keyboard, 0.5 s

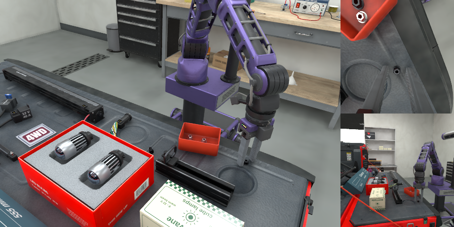R 231 491 521, 0 100 0, 90 0 44, 32. Camera 1376, 2 55 83, 100 -3 0

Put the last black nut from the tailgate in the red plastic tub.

> f1 x29
